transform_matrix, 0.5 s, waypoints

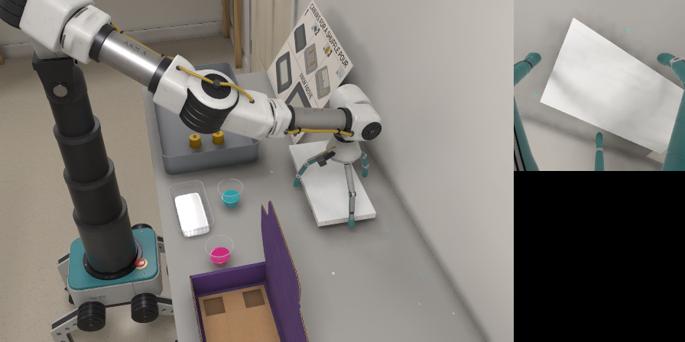R 657 -283 41, 0 1 -100, -1 100 1, 175, tips 0 -111 189, 95 55 190, -95 55 190. Base. Camera 261 -1229 1044, 14 73 -67, 98 -19 0
matrix: -1.000 -0.013 -0.002 0.657 -0.013 1.000 0.006 -0.283 0.002 0.006 -1.000 0.041; gripper: 0.175; thumb: 0.000 -0.111 0.189; index: 0.095 0.055 0.190; middle: -0.095 0.055 0.190
base: 0.000 0.000 0.000

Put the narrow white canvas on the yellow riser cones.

matrix: -1.000 -0.013 0.004 0.657 -0.013 1.000 0.002 -0.284 -0.004 0.001 -1.000 0.036; thumb: 0.000 -0.111 0.190; index: 0.096 0.055 0.190; middle: -0.096 0.056 0.190
